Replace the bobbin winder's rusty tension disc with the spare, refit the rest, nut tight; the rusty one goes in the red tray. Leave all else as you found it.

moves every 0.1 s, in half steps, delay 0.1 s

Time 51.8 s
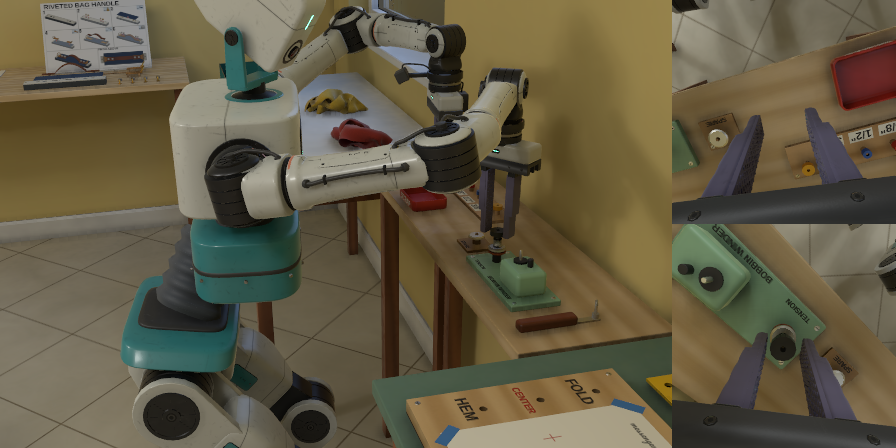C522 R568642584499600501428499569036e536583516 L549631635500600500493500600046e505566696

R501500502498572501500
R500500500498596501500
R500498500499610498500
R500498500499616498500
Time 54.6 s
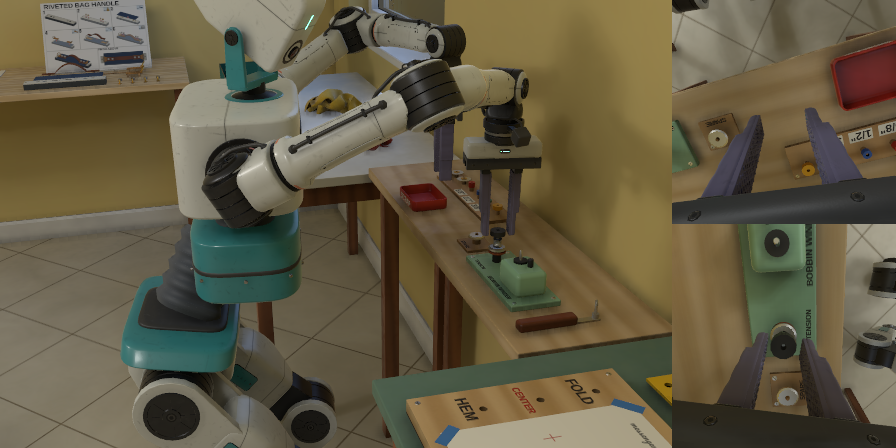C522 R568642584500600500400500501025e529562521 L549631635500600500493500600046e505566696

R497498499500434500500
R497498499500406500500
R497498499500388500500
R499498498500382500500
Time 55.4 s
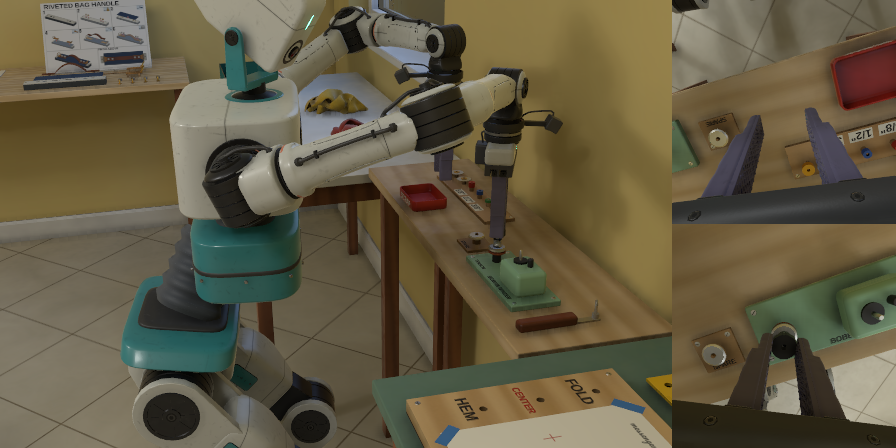C522 R568642584500600500508500400025e532571518 L549631635500600500493500600046e505566696

R500498500500382500500
R500498500503382501500
R498498501503382501500
R499498503500384500500
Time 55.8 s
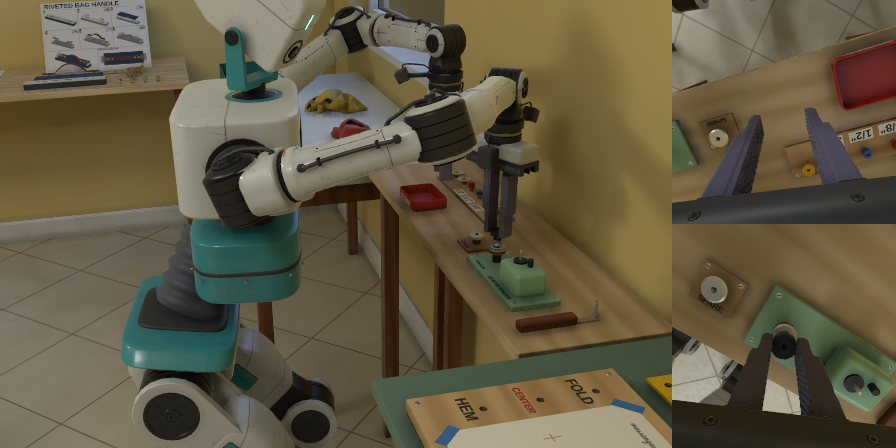C522 R568642583500600500576500435025e534574517 L549631635500600500493500600046e505566696

R499498503501384502500
R499500503503382501500e504510498
R499500503503382501500
R498500501501382502500
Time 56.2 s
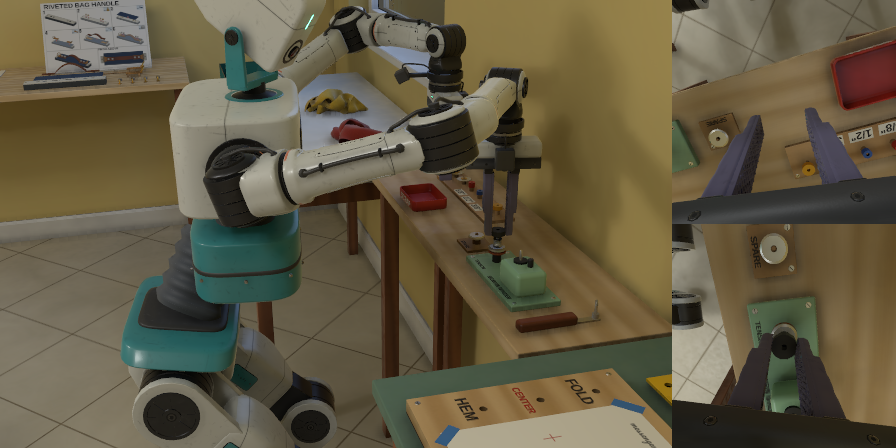C522 R568641583500600500596500528025e534577516 L549631635500600500493500600046e505566696

R498500501501382502500
R498498501500382500500
R496498502500384500500
R496498502501398502500
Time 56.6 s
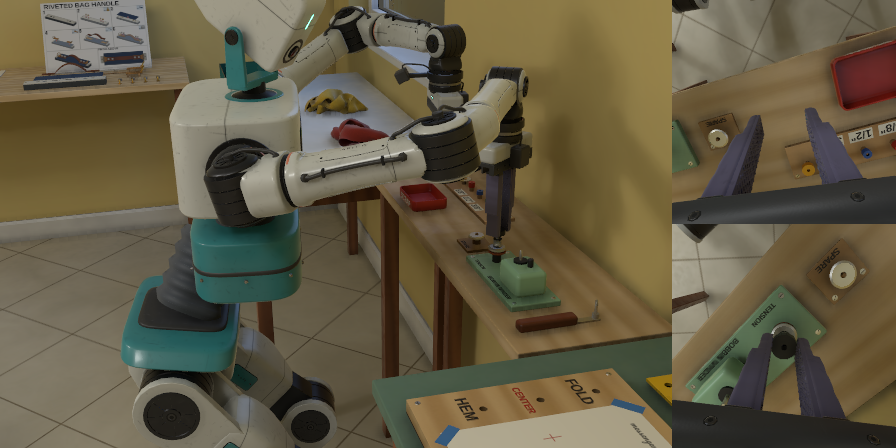C522 R568641583500600500540500592025e535580516 L549631635500600500493500600046e505566696

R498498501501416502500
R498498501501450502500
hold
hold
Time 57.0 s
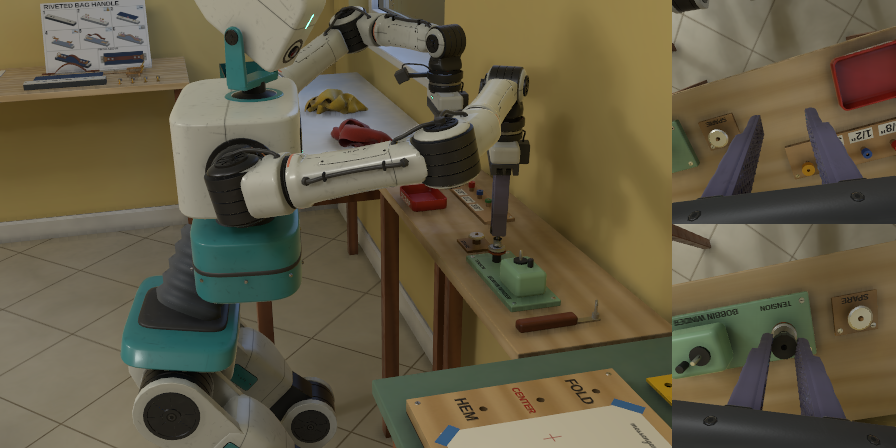C522 R568641584499600500510500599025e535582516 L549631635500600500493500600046e505566696

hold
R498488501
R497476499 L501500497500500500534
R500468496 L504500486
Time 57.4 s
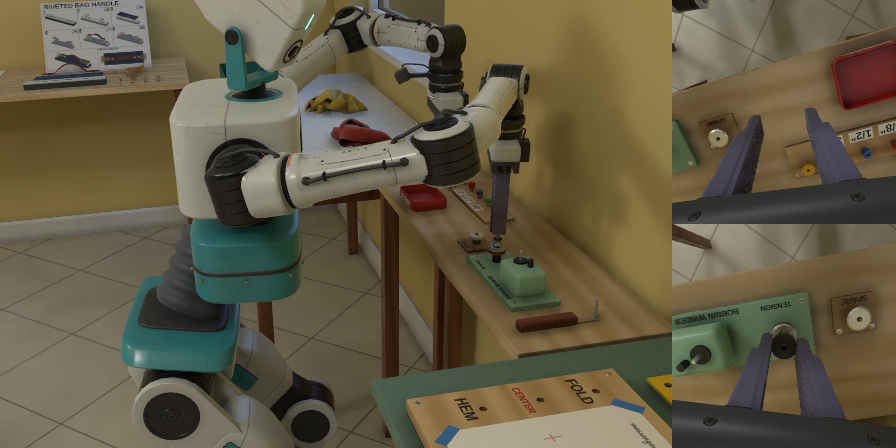C522 R568638584499600500510500599025e535580517 L549631635500600500493500600046e505566696

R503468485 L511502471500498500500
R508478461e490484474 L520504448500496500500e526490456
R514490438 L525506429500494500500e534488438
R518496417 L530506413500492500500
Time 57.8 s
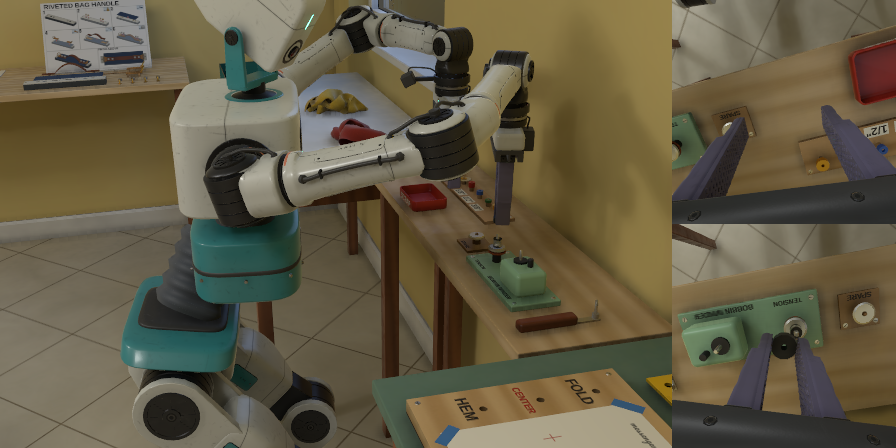C522 R570633576499600500511500599025e533578511 L553632625500600500490500599080e511564687

R521500404 L535506406500492500500
R522502399 L537506402499492498500
R521502397 L537506400499492498500e532504405
R521500397 L536508403499494498500e526506401
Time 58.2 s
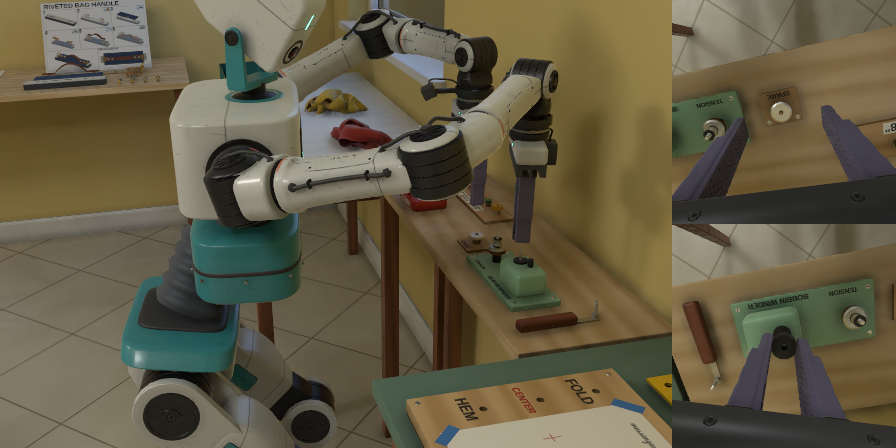C522 R575633554499600501511499599025e528580496 L561633603499600500484500599080e520565666

R522500399 L535510406499494498500e520514400
R520500407 L528524418499494498500e515522414
R518500420497500499500 L523536437499494498500
R513498440 L515538465
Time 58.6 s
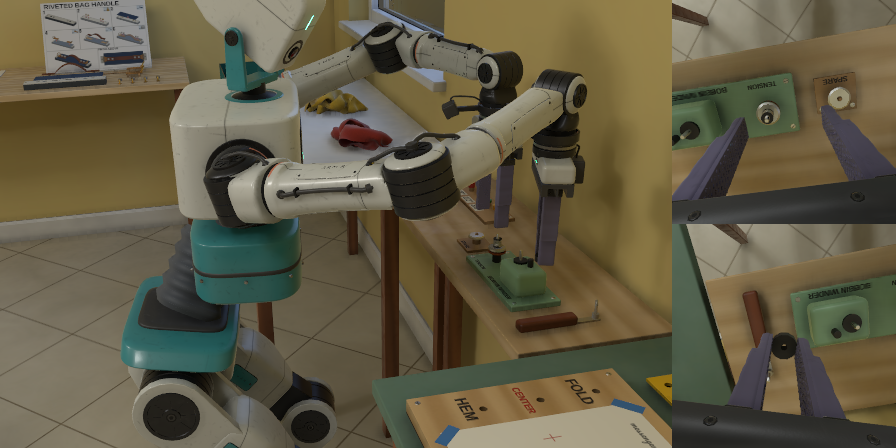C522 R579633532499600500511500599025e523582486 L568639584499600500479499598080e524570646

R508500461 L507532485
R506500481 L503518496
R502500495
L501500502
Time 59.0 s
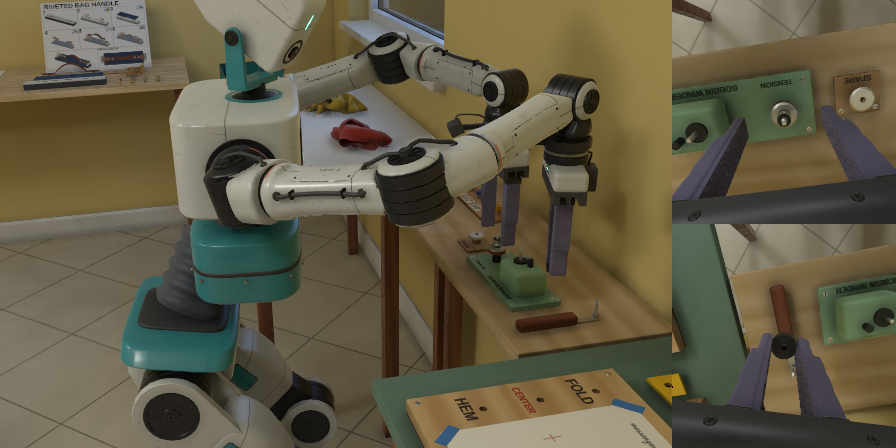C522 R580633528499600500511500599025e522582484 L568642583500600500479500598080e525572645

hold
L500502500500500500466
L500514500
L502526499
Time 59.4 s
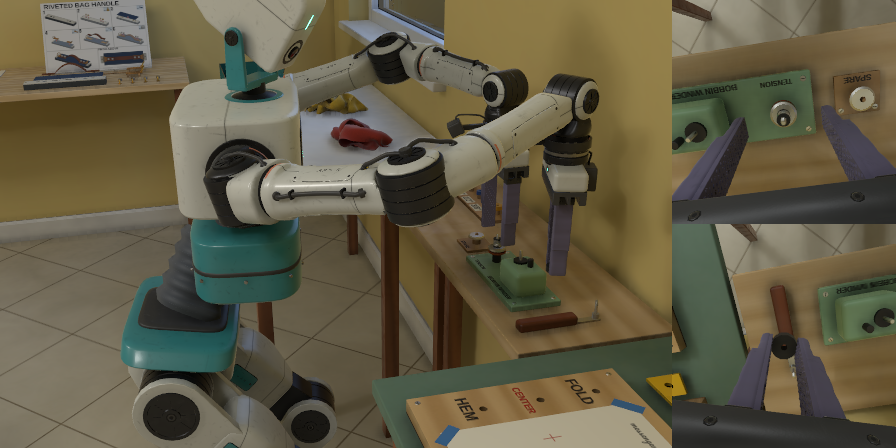C522 R580633528499600500511500599025e522582484 L568644583500600500479500598064e525573645

L502530499
L500526500
L500516500
hold
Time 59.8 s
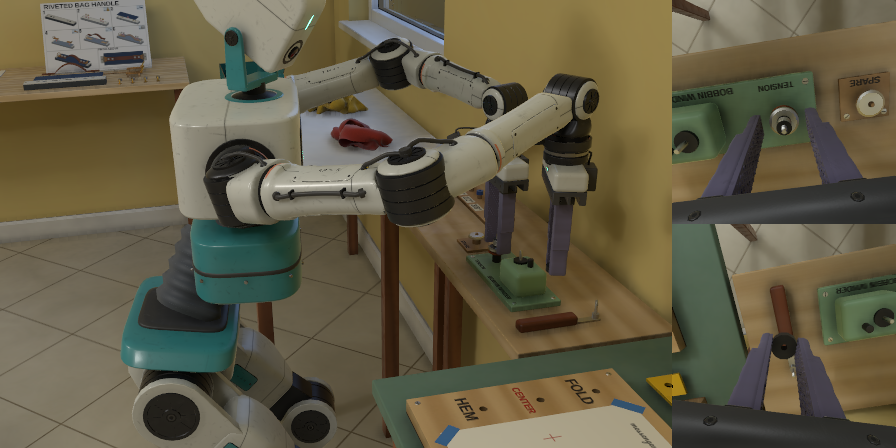C522 R580633528499600500511500599025e522582484 L568649583500600500479500598046e526576645

hold
L500498500500500500477
hold
hold
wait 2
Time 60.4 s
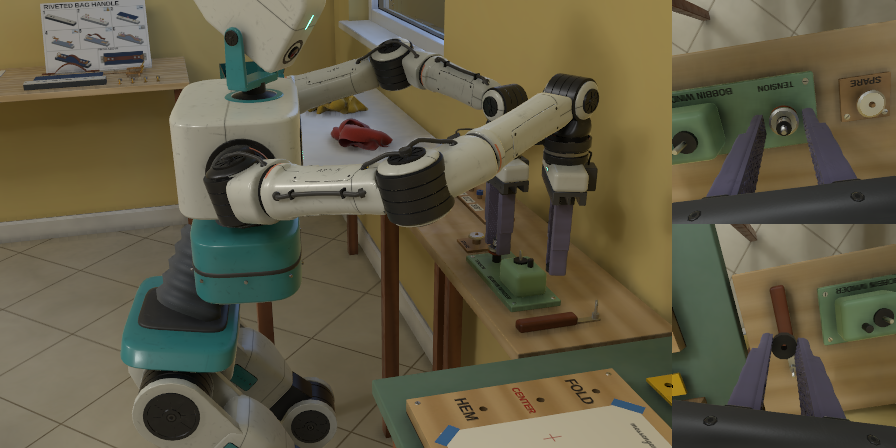C522 R580633528499600500511500599025e522582484 L568649583500600500479500598031e526576645

hold
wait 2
L500486500
L500468500
L500454500e491474496
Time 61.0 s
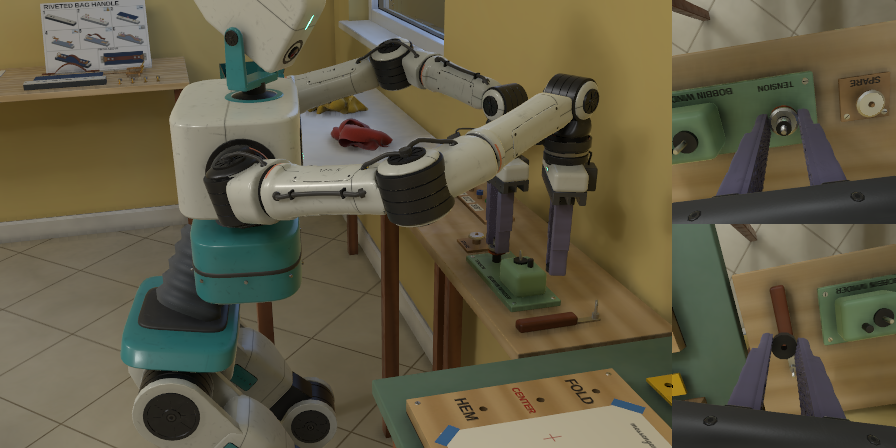C522 R580633528499600500511500599025e522582484 L569645583500600500479500598031e525574645

L501450502
L507458508
L515470519
L533484539
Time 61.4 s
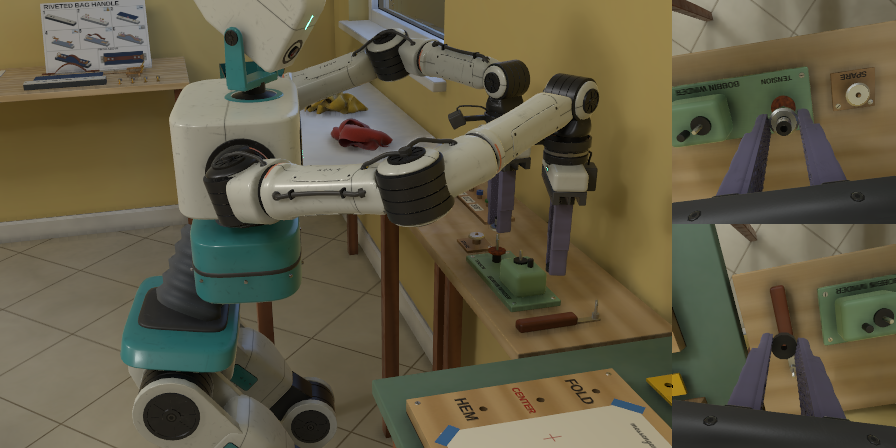C522 R580633528499600500511500599025e522582484 L569637584500600500479500598031e524570645

L550498557
L556512565
L554522562
L541538546
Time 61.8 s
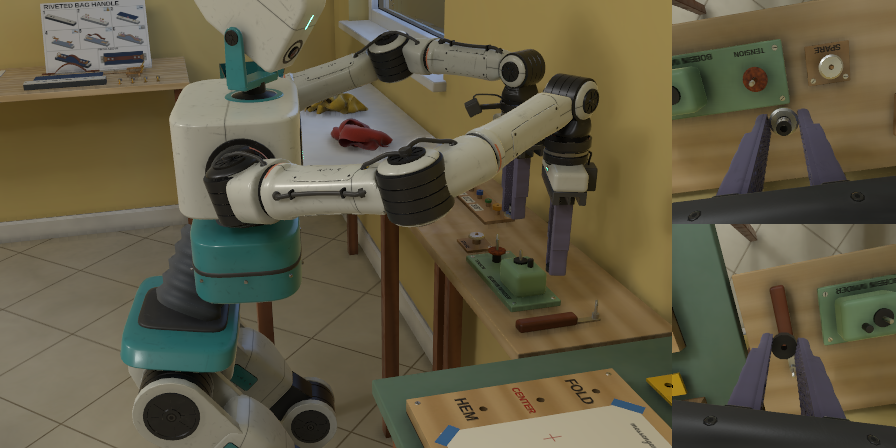C522 R580633528499600500511500599025e522582484 L581638598499600500479500598031e526574649

L524552528e506522511
L511560512e505520509
L502558504
L500546500
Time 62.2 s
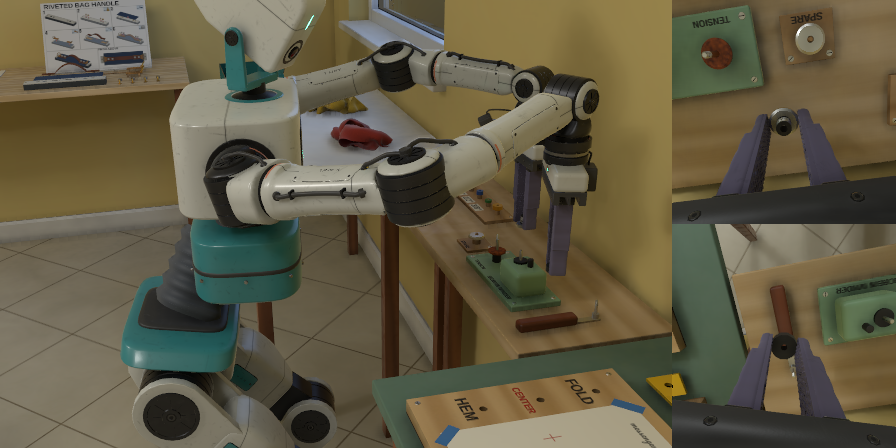C522 R580633528499600500511500599025e522582484 L584650602500600500479500598031e527580650

L500530500
L500520500
L500516500
L500516500
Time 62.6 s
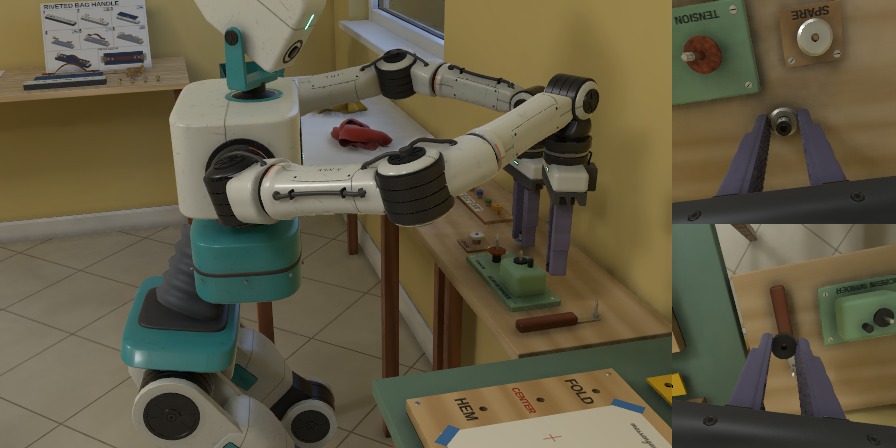C522 R580633528499600500511500599025e522582484 L585656602500600500479500598031e528582651

L500514500500500500515
L500508500
hold
hold
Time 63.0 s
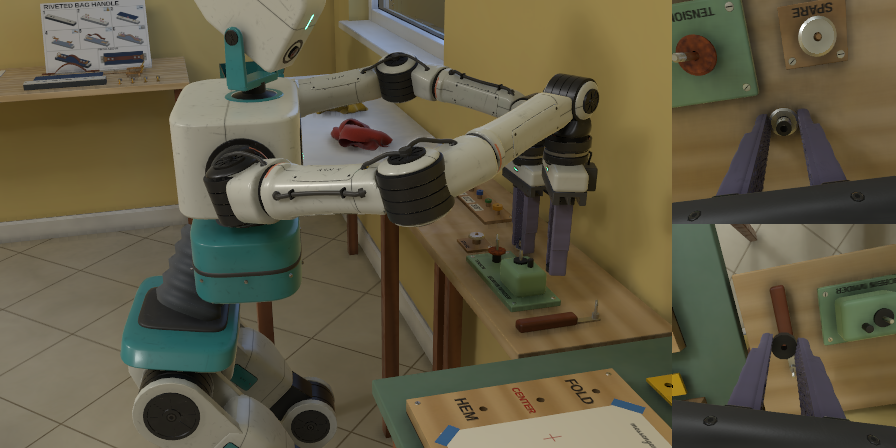C522 R580633528499600500511500599025e522582484 L585658602500600500479500598031e528584651

hold
hold
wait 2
L500486500
L500468500
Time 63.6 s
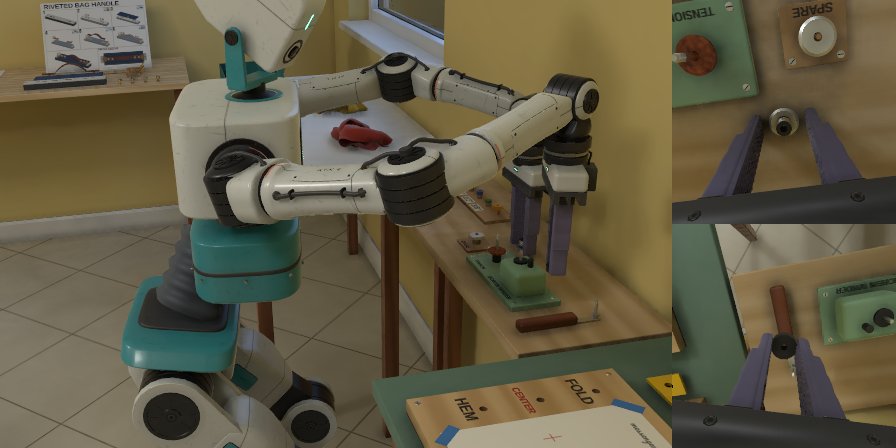C522 R580633528499600500511500599025e522582484 L585658602500600500479500598046e528583651

L500450500
L499438498
L494432494e490464490
L488434486e487462489
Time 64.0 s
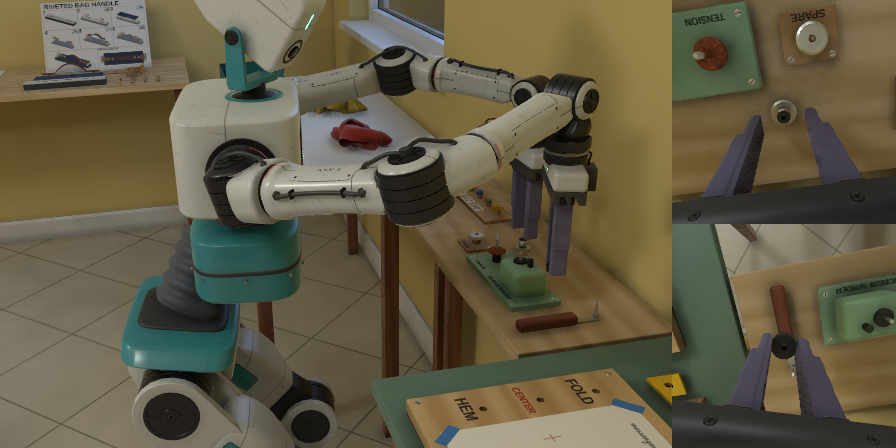C522 R580633528499600500511500599025e522582484 L584644602500600500479500598046e526577650

L472448465
L455468447
L444488435
L444502435
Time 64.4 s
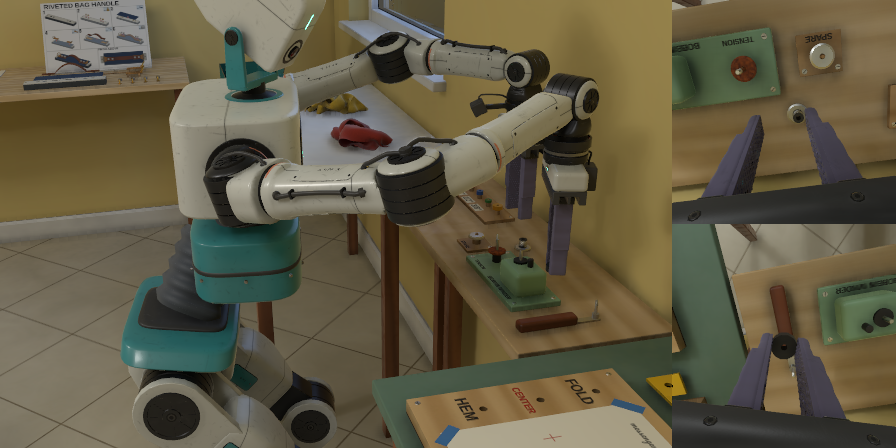C522 R580633528499600500511500599025e522582484 L577636593500600500479500598046e525571647

L457522451
L471538468e501506493
L485542485
L495534496
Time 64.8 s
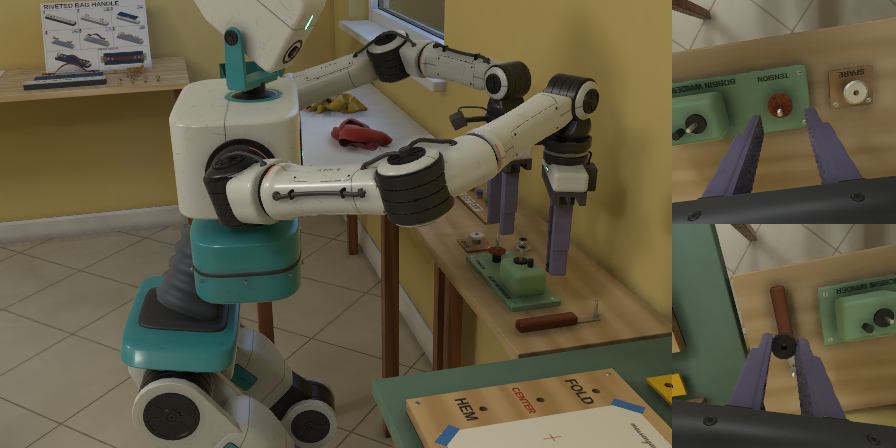C522 R580633528499600500511500599025e522582484 L568642584500600500479500598046e525572644

L500520500
hold
hold
L500510500
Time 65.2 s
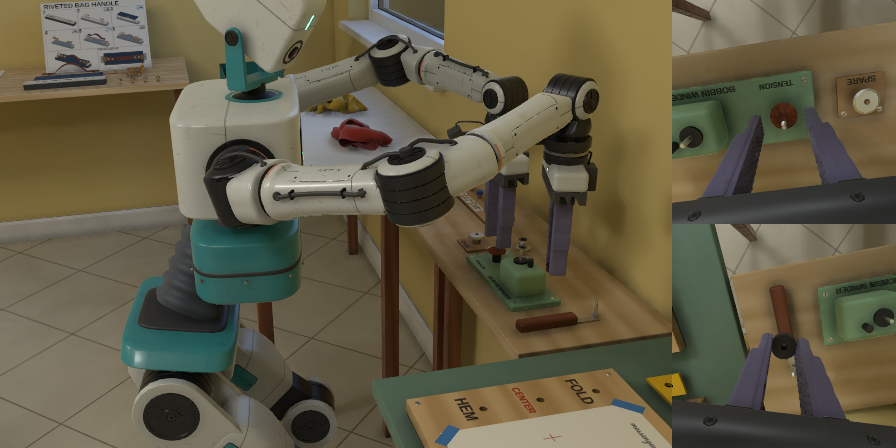C522 R580633528499600500511500599025e522582484 L568645583500600500479500598046e525574645

L500522500
L500526500
L502522499
L500514500
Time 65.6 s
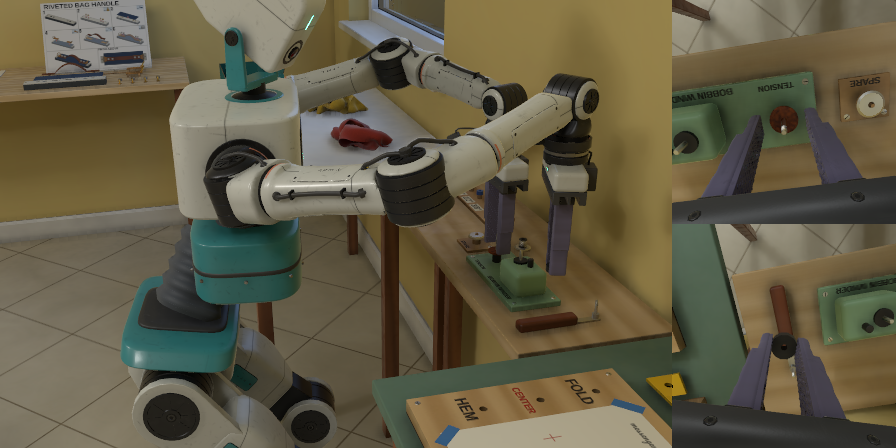C522 R580633528499600500511500599025e522582484 L568650583500600500479500598046e526576645

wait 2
L500498500500500500477
hold
L500500500
hold
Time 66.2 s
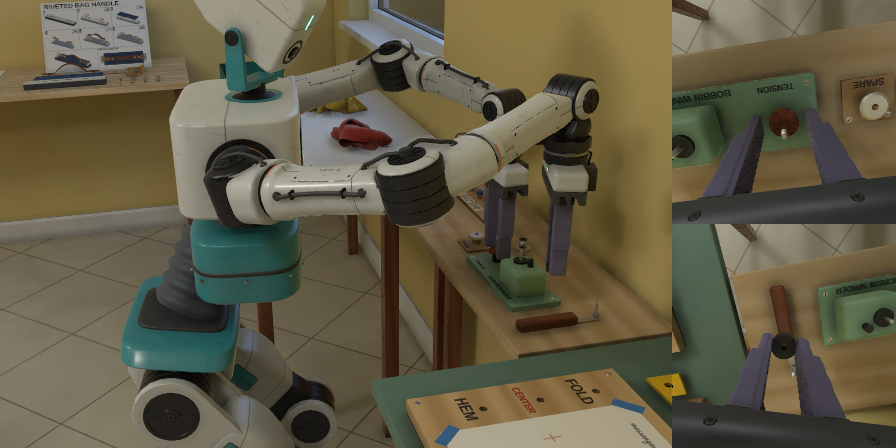C522 R580633528499600500511500599025e522582484 L568651583500600500479500598045e526576645

hold
hold
hold
hold
L500486500
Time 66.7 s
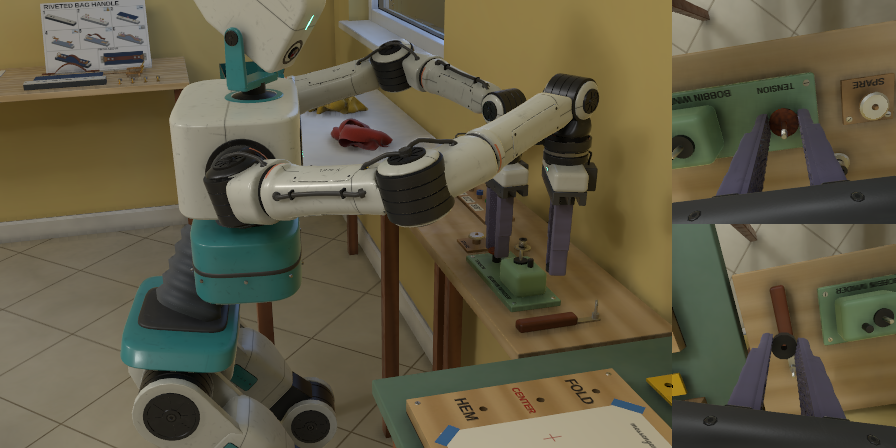C522 R580633528499600500511500599025e522582484 L568651583500600500479500598031e526576645

L500470500
L500456500
L500450500e491472496
L499450503
